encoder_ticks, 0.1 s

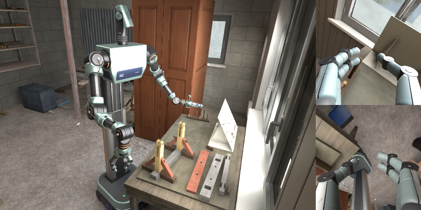R joints 22 16 75 11 -105 110, 492 -372 150, -15 -6 -99, -41 -91 12, 38, tips 0 -28 145, 12 27 147, -12 27 146. L joints -36 40 81 -89 -44 -97, 342 641 168, 77 62 -14, 61 -67 41, 35, tips 0 27 146, 12 -26 147, -12 -26 147. Torso joints 879. Base. Camera 1243 -876 915, -63 66 -40, 72 70 3
2294,2233,2898,2174,850,3295,38,0,-28,145,12,27,147,-12,27,146,1637,2503,2965,1039,1545,942,35,0,27,146,12,-26,147,-12,-26,147,879,0,0,2048

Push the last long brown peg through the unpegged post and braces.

2294,2232,2898,2174,850,3295,39,0,-29,145,12,28,147,-12,28,146,1630,2508,2919,927,1563,971,35,0,26,145,12,-26,147,-12,-26,146,879,0,0,2048
